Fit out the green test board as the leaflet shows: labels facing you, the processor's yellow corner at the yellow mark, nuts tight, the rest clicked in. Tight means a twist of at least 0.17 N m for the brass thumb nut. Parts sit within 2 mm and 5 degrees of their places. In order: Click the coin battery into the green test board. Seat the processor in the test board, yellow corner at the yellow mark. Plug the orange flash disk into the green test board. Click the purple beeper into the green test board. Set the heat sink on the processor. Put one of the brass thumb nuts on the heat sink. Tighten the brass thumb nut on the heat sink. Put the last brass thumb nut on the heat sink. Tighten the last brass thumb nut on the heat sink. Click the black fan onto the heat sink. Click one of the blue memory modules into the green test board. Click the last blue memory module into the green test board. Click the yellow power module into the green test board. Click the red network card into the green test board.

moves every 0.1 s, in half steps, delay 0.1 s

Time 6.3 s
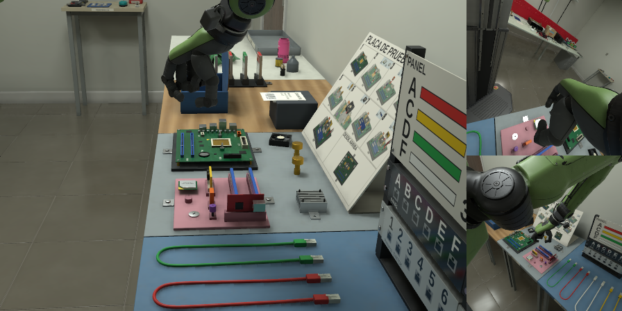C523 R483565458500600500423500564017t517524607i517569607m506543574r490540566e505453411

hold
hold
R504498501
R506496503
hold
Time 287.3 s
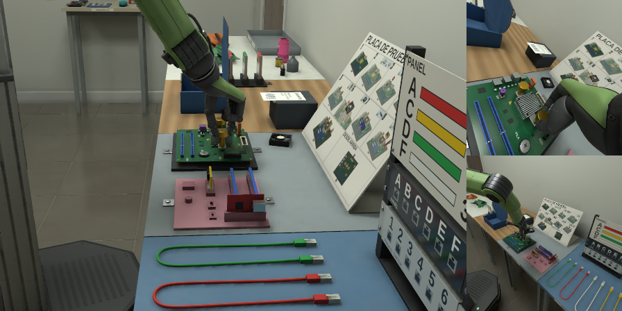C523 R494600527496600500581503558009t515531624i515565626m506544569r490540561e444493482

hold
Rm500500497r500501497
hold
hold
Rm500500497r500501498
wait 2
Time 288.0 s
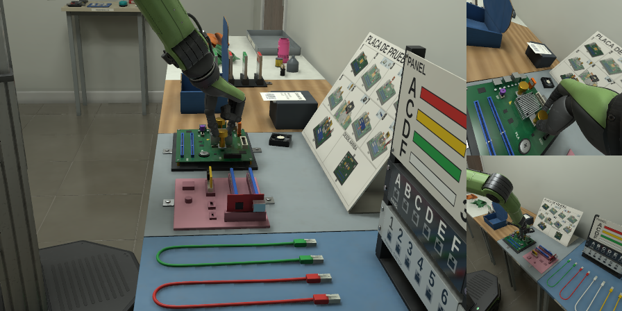C523 R494600527496600500581503558009t515531624i515565626m506544565r490542557e444493482

Rm500501498r500501499
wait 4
Rt500508498i501492498m500500501r500500501
Rt500497500i500504500m500500502r500499502
Rt499495500i501505500m500500503
Rt494496500i506503500r500499502
Rt488501500i511498500m500500503r500500502
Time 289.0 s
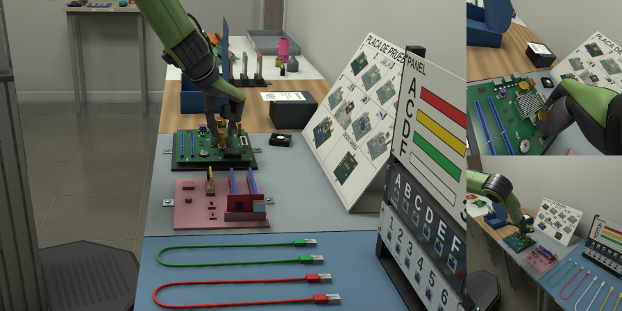C523 R494600526497600500581503558014t515528624i515569626m506545565r490542557e444493482

Rt486506500i514494500r500500502
Rt489508500i510493500r500500502
Rt498509500i503491499m500500501
Rt506512499i496488497
Rt511514498i493486496m500499501r500500501
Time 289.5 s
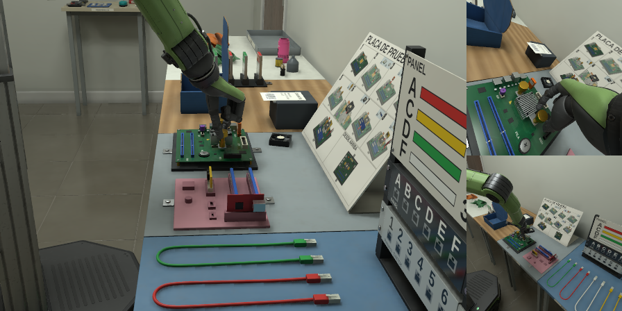C523 R494600526496600500581503558002t500535625i530560626m506545567r490542560e444493482

Rt512508499i494490497
Rm500500501
Rt512508498i495490496
Rt512509497i494490496
Rt512510497i493489496
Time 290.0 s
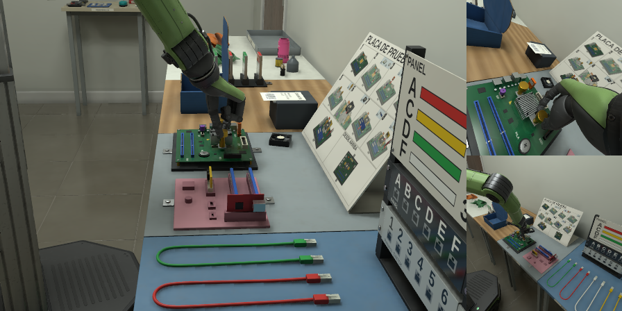C523 R494600527496600500581503558003t505535625i526561626m506545568r490542561e444493482

Rt512511496r500500501
Rt511513496i495488496
Rt510514495i496487495
Rt509515495
Rt503499500i497501500m500500501
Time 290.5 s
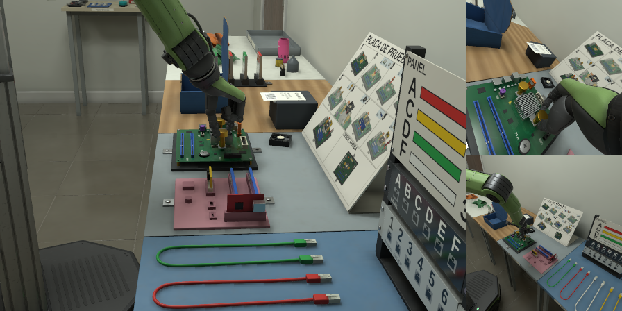C523 R494600527497600500581503558009t513531625i517565626m506545568r490542562e444493482

Rt501496500i499504500
Rt500495500i500504500
Rt496497500i503503500
Rt490500500i509499500
Rt486505500i513495500
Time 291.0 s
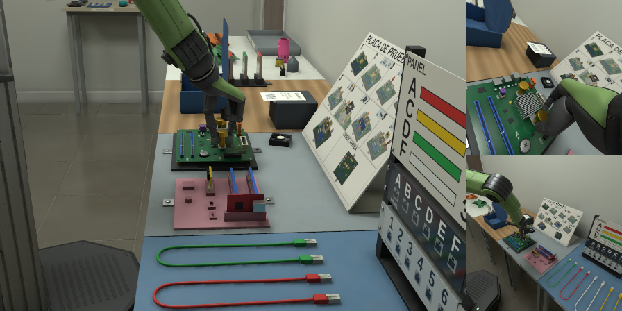C523 R494600527497600500581503558016t513526625i517569626m506545569r490542562e444493482

Rt487508500i513493500
Rt494509499i506492499
Rt503511499i498490498
Rt510514498i493486496
Rt513509499i494489497
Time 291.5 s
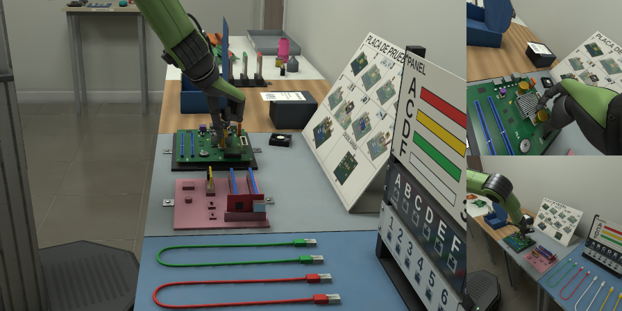C523 R494600527496600500581503558000t501537624i529560626m506545569r490542562e444493482

Ri495490497
Rt512508499i495490497
Rt511509498i494490496
Rt512510497i494489496
Rt513511496i494489495
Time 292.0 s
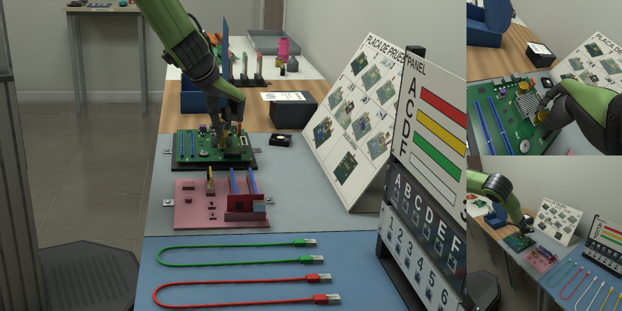C523 R494600527496600500581503558004t505534625i525561626m506545569r490542562e444493482

Ri494488496
Rt512513495
Ri496486496
Rt504500500i497500500
Rt501497500i498502500
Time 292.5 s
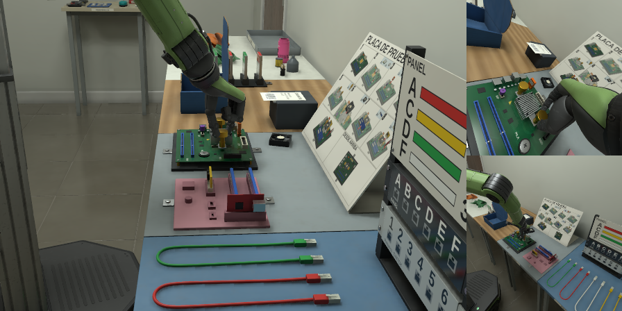C523 R494600527497600500581503558009t515531625i515565626m506545569r490542562e444493482

Rt500495500i500504500
Rt498497499i502503499
Rt493499499i507501499
Rt487503500i512497500
Rt486506500i514494500
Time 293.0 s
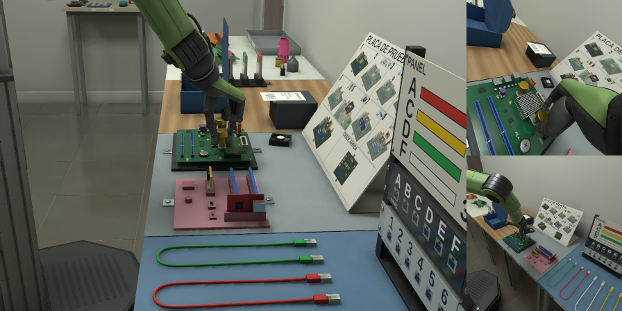C523 R494601527496600500581503558015t511527624i519568626m506545569r490542562e444493482

Rt491508500i509493500
Rt500510500i501491499
Rt508513499i495487497
Rt511514498i493486496
Rt511508499i494490497
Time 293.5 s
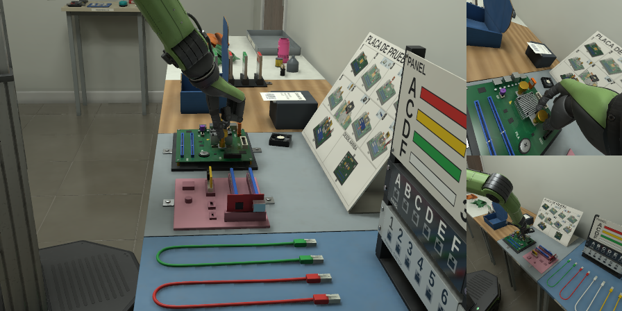C523 R494600527496600500581503558000t502537625i529559626m506545569r490542562e444493482

Rt511507499
Rt511507498i494490496
Rt511509498i494490496
Rt512510497i494489496
Rt512512496i494488495
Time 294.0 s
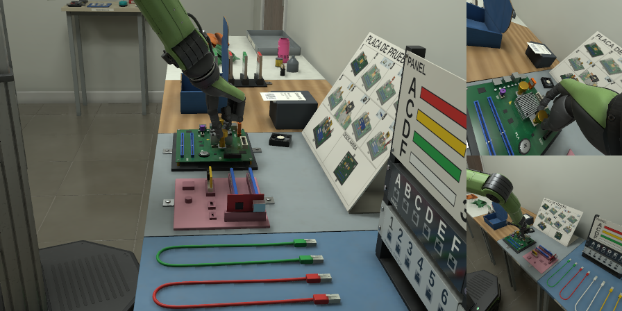C523 R494600527496600500581503558005t506533625i524562626m506545569r490542562e444493482

Rt512513495
Ri496487495
Rt508515495i498486496
Rt502499500i497501500
Rt500496500i499504500
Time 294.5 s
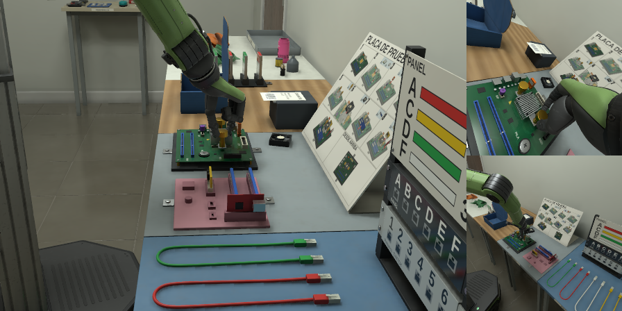C523 R494601526497600500581503558009t515531625i515565626m506545569r490542562e444493482

Rt499495500i501504500
Rt495497500i505502500
Rt489501500i510499500
Rt486506500i514495500
Rt488507500i512493500
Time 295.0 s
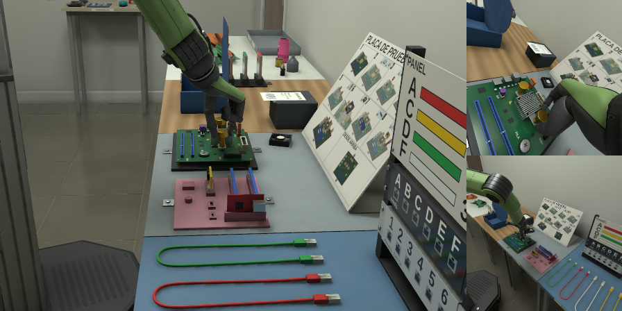C523 R494601526496600500581503558014t508527625i522568626m506545569r490542562e444493482

Rt496509499i504492499
Rt505512499i496488498
Rt511514498i493486496
Rt512509499i494489497
Ri495490497
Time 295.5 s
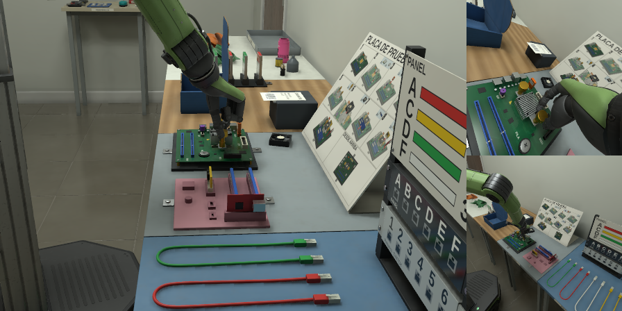C523 R494600527496600500581503558000t502537625i528559626m506545569r490542562e444493482

Rt512508498i495490496
Rt512509498i494490496
Rt512510497
Rt512511496i493489495
Rt512512495
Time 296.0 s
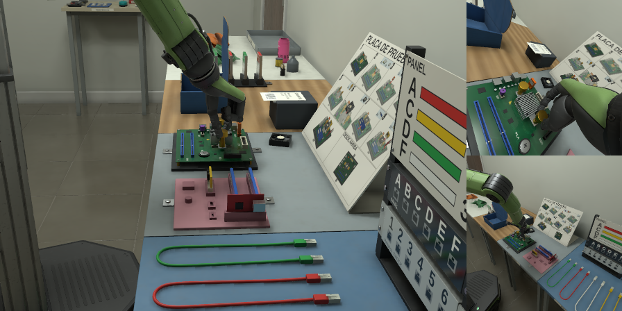C523 R494600527496600500581503558005t507533625i523562626m506545569r490542562e444493482

Rt511513495i495487495
Rt510514495
Rt504499500i497500500
Rt501497500i498503500
Rt500495500i499504500
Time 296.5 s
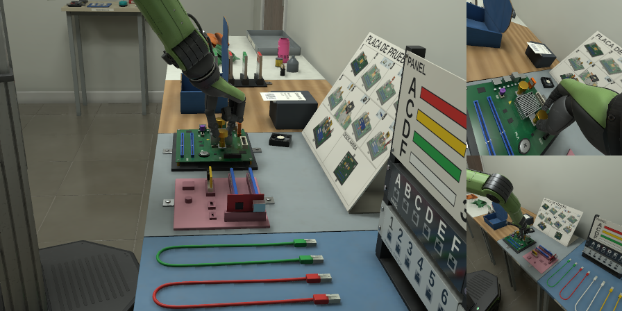C523 R494601526497600500581503558010t515530625i515566626m506545569r490542562e444493482

Rt497497500i502503500
Rt491499500i508500500
Rt486504500i513496500
Rt486507500i513493500
Rt493509500i508493500
